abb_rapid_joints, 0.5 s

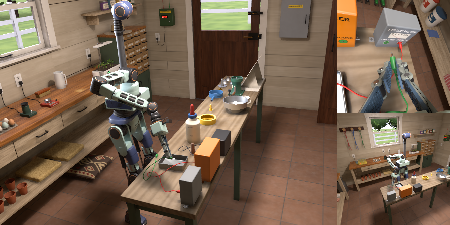R joints 94 81 70 106 45 -50 28, 504 -476 177, 50 -50 -71, -1 -82 57, 13. Torso joints 443. Base. Camera 1121 -1833 1078, -37 84 -40, 93 37 -7
MoveAbsJ [94.1,80.8,69.8,106.3,44.8,-49.9,27.6], vmax, fine, tool0;
g_MoveTo 12.7;
Set_torso [442.7];
Set_base [0.0,0.0,0.0];

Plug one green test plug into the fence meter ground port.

MoveAbsJ [84.2,91.9,64.9,85.3,39.5,-41.4,26.1], vmax, fine, tool0;
g_MoveTo 0.0;
Set_torso [440.2];
